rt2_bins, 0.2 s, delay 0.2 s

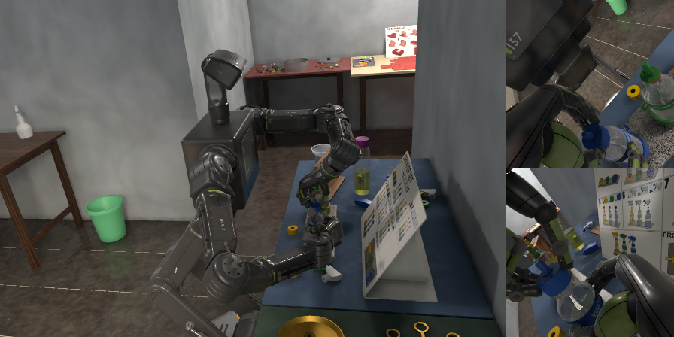R 313 -75 909, -52 78 -35, 83 55 0, 47, tips 15 14 124, 23 75 125, 6 76 125, -10 43 56, -22 42 51. L 307 -71 982, 0 0 -100, 95 -32 0, 27, tips 15 -25 124, 24 -67 125, 7 -68 125, -10 -43 56, -22 -42 51. Base. Camera 408 -1219 1642, -22 89 -41, 98 19 -11

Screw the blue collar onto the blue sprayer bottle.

0 128 128 128 128 128 128 170 128 128 128 128 128 128 128 128 128 128 128 128 128 128 128 128 128 128 128 128 128 224 128 128 128 128 128 128 128 128 128 128 128 128 128 128 128 128 128 128
